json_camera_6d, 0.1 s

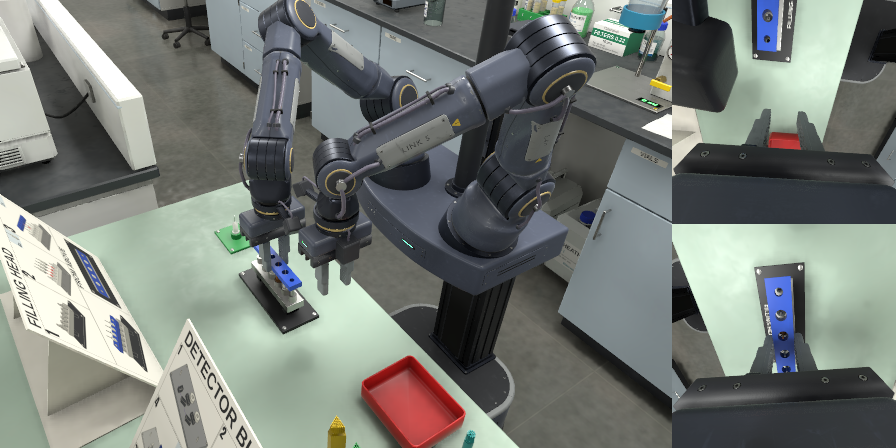R -116 70 1027, -2 79 61, -83 32 -45, 25. L -3 97 906, -2 79 61, 83 -32 45, 35. Base. Camera 778, 2 -79 -61
{"right": {"position": [-0.116, 0.070, 1.027], "rotation": [0.556, 0.517, -0.651, -0.831, 0.324, -0.452], "gripper": 0.025}, "left": {"position": [-0.003, 0.097, 0.906], "rotation": [-0.554, -0.518, 0.651, 0.832, -0.324, 0.450], "gripper": 0.035}, "base": [0.000, 0.000, 0.000]}

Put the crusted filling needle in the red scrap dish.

{"right": {"position": [-0.120, 0.038, 1.012], "rotation": [0.556, 0.517, -0.651, -0.831, 0.324, -0.452], "gripper": 0.000}, "left": {"position": [-0.004, 0.097, 0.906], "rotation": [-0.554, -0.518, 0.652, 0.832, -0.323, 0.450], "gripper": 0.035}, "base": [0.000, 0.000, 0.000]}
